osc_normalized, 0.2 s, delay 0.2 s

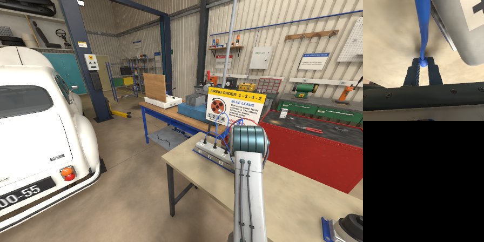R 482 -229 24, -35 -9 -93, 27 -96 -1, 14. Base. Camera 16 147 655, 90 -3 -43, -4 -100 0

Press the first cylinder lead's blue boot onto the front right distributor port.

[0.075, 0.085, 0.198, -0.063, -0.152, -0.153, 0.99, 0.000, 0.000, 0.000]
